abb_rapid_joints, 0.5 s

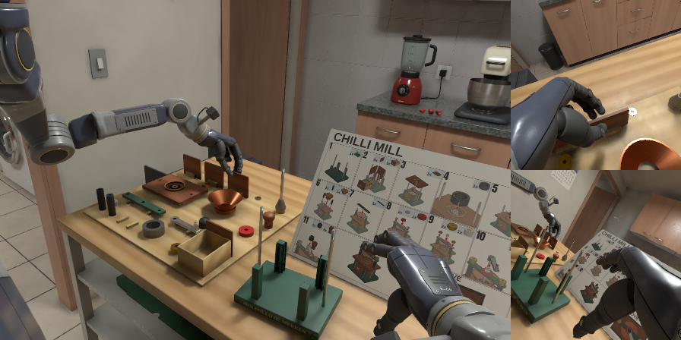R joints 37 51 -50 46 115 -81 -85, 580 -139 1034, 5 65 -75, 26 72 64, 96, tips 15 -12 123, 21 106 124, 4 106 125, -13 107 122, -28 104 102. L joints 80 45 -69 75 52 -50 23, 544 465 959, 24 -35 -90, -83 -55 -1, 12, tips 15 -33 124, 24 -60 126, 6 -61 125, -10 -40 66, -22 -39 59. Torso joints 702. Base. Camera 269 -473 1392, 31 86 -40, 94 -33 3
T_ROB_R: MoveAbsJ [36.8,50.9,-50.1,46.3,114.8,-80.6,-84.8], vmax, fine, tool0;
T_ROB_R: g_MoveTo 96.0;
T_ROB_R: Set_thumb [14.9,-12.0,123.1];
T_ROB_R: Set_index [21.1,105.7,124.2];
T_ROB_R: Set_middle [3.9,106.3,125.3];
T_ROB_R: Set_ring [-12.5,106.7,121.6];
T_ROB_R: Set_little [-28.1,104.4,102.2];
T_ROB_L: MoveAbsJ [79.9,45.2,-68.7,74.7,52.1,-50.3,22.8], vmax, fine, tool0;
T_ROB_L: g_MoveTo 12.4;
T_ROB_L: Set_thumb [15.2,-32.9,124.4];
T_ROB_L: Set_index [23.9,-59.9,125.5];
T_ROB_L: Set_middle [5.8,-60.7,125.2];
T_ROB_L: Set_ring [-9.9,-40.2,65.8];
T_ROB_L: Set_little [-21.6,-38.8,59.5];
Set_torso [702.1];
Set_base [0.0,0.0,0.0];

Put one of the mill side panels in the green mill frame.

T_ROB_L: MoveAbsJ [80.0,45.7,-69.9,73.9,52.8,-49.2,22.8], vmax, fine, tool0;
T_ROB_L: g_MoveTo 0.0;
T_ROB_L: Set_thumb [15.3,-41.9,124.5];
T_ROB_L: Set_index [23.9,-51.3,125.6];
T_ROB_L: Set_middle [5.8,-51.3,125.3];
T_ROB_L: Set_ring [-9.9,-40.2,65.6];
T_ROB_L: Set_little [-21.3,-38.9,59.5];
